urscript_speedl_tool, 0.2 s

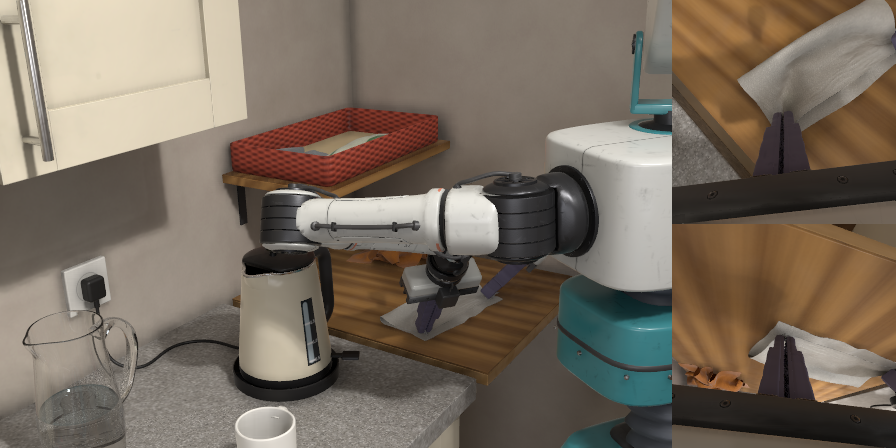R 285 649 1441, -57 77 30, -46 0 -89, 2. L 137 650 1298, -15 84 52, 96 0 28, 2. Base. Camera 672, -1 33 95, 100 4 0

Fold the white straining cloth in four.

speedl(in_tool([0.019, -0.003, -0.012, 0.02, 0.00, 0.04]), a=5) # right
rq_move(237) # right
speedl(in_tool([-0.020, 0.011, -0.007, -0.01, 0.00, 0.00]), a=5) # left
rq_move(237) # left
set_base([0.000, 0.000, 0.00])
